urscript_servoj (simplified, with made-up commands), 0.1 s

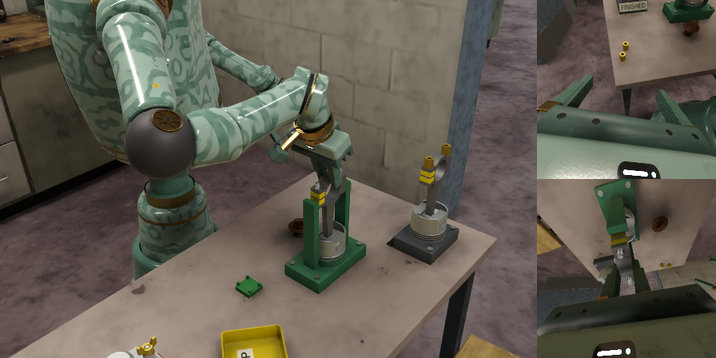R joints 26 68 -44 126 85 -81 28, 365 -270 1014, 24 24 -94, -71 71 0, 21. L joints -7 43 -32 103 84 -28 118, 345 169 875, 47 -67 -57, -87 -44 -20, 110. Torso joints 469. Base. Camera 249 -1158 1555, 0 86 -52, 100 -2 -4
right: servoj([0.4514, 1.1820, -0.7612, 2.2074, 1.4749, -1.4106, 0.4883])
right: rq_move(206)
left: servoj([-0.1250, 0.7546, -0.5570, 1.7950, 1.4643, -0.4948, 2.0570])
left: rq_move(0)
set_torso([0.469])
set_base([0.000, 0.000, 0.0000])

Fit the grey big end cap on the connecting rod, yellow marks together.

right: servoj([0.4493, 1.1804, -0.7621, 2.2048, 1.4715, -1.4078, 0.4858])
right: rq_move(174)
left: servoj([-0.1248, 0.7545, -0.5569, 1.7953, 1.4637, -0.4952, 2.0580])
